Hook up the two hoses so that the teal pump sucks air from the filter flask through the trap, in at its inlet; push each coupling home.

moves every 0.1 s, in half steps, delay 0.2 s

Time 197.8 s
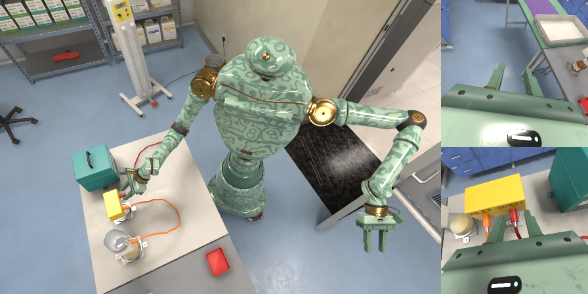C557 R403765351433567469459500591040e462748434 L644720284500557418400500500041e685667385

R514482512
R525468526500504500500
R527466541502516500500
R523472548502528502500e554518483
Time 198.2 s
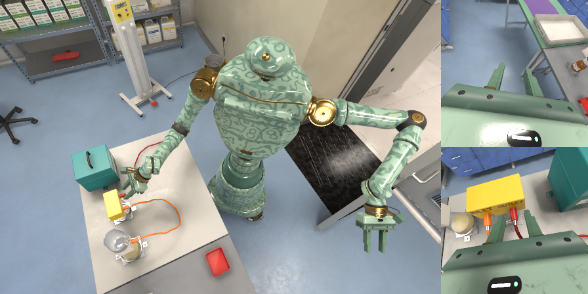C557 R406760355432567471461501592040e464749435 L644720284500557418400500500041e685667385

R519480548500538502500
R515486546500542500500
R513488546500542500500
R513490546500540500500
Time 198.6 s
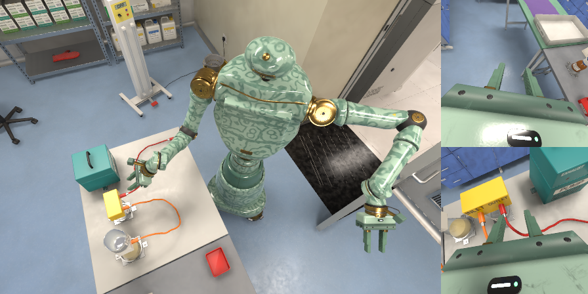C557 R410757364427567487482500598040e475752430 L644720284500557418400500500041e685667385

R513494548502542500500
R511496548502542500500
R511496548502542500500
R513496548500542502500
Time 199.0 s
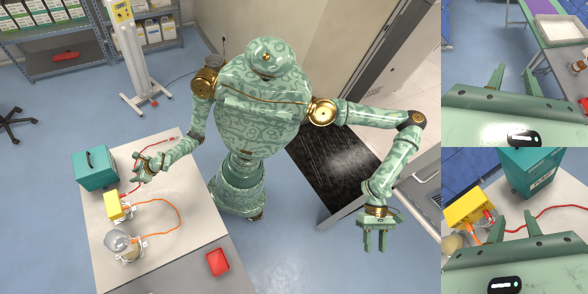C557 R413755373426567508511500599040e484753424 L644720284500557418400500500041e685667385

R513498548500542502500
R513498548502542500500
R513500548502542500500
R513502548502542500500
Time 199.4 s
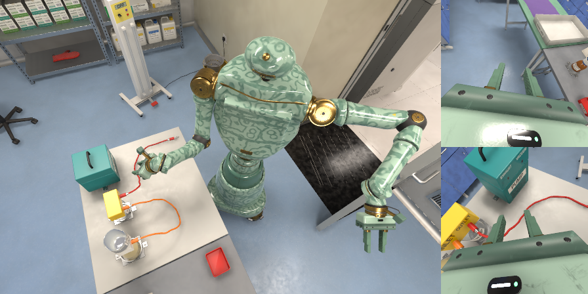C557 R415755383432567529540500592040e491752418 L644720284500557418400500500041e685667385

R513502546500540500500
R513502546500540500500
R515502546500540500500
R515504546502540500500e506490476
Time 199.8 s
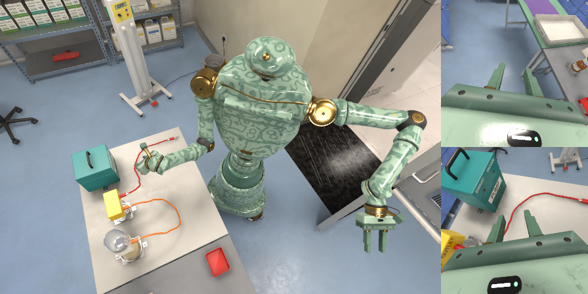C557 R419756394445567550568500574040e496750412 L644720284500557418400500500041e685667385

R515504546502540500500e500490480
R513504544500542500500e498490480
R513504544500542500500e498488478
R515506544500540500500e498490478
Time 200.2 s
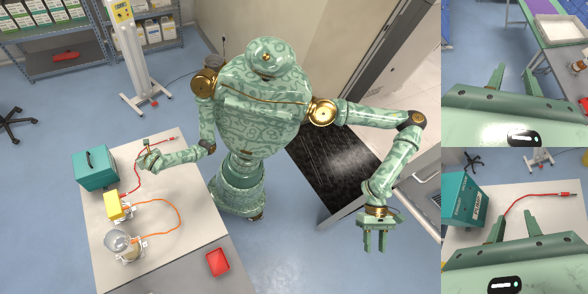C557 R422756403460567563584500554040e497748408 L644720284500557418400500500041e685667385

R515506542500540500500
R515506542500540500500
R515508542500540498500
R515508542500540498500
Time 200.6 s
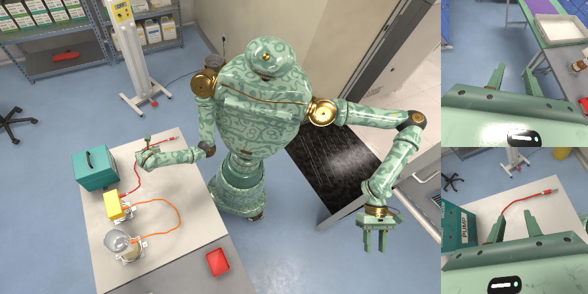C557 R425758413482567572597501524040e497745403 L644720284500557418400500500041e685667385

R515508540500540500500
R515508538502540500500
R515510538502540500500
R513510538500540500500
